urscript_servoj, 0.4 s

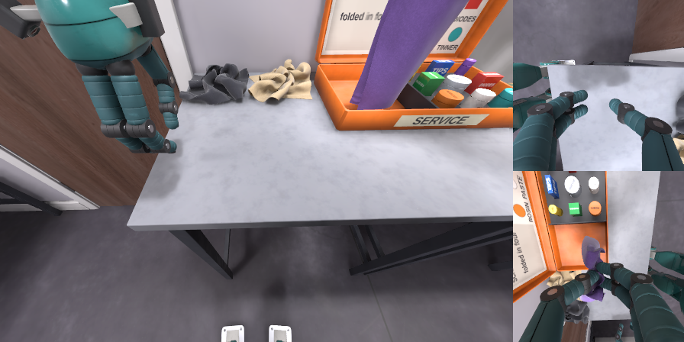R joints 115 68 -101 95 -67 80 44, 481 -238 242, 1 0 -100, -100 -2 -1, 0, tips 0 -7 144, 12 5 145, -12 6 145. L joints 106 52 -109 119 -88 58 84, 365 121 69, 0 0 -100, 100 -1 0, 30, tips 0 24 145, 12 -23 147, -12 -23 147. Torso joints 485. Base. Head 0 52. Camera 183 0 214, 61 0 -79, 0 -100 0
servoj([2.0137, 1.1873, -1.7542, 1.6605, -1.1636, 1.3992, 0.7624]) # right
rq_move(255) # right
set_thumb([0.000, -0.007, 0.144]) # right
set_index([0.012, 0.005, 0.145]) # right
set_middle([-0.012, 0.006, 0.145]) # right
servoj([1.8567, 0.9123, -1.8962, 2.0776, -1.5326, 1.0061, 1.4606]) # left
rq_move(194) # left
set_thumb([0.000, 0.024, 0.145]) # left
set_index([0.012, -0.023, 0.147]) # left
set_middle([-0.012, -0.023, 0.147]) # left
set_torso([0.485])
set_base([0.000, 0.000, 0.0000])
set_head([-0.0010, 0.9091])

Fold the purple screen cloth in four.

servoj([1.9857, 1.1832, -1.7608, 1.6849, -1.1861, 1.3625, 0.7819]) # right
set_thumb([0.000, 0.011, 0.135]) # right
set_index([0.012, -0.008, 0.139]) # right
set_middle([-0.012, -0.006, 0.139]) # right
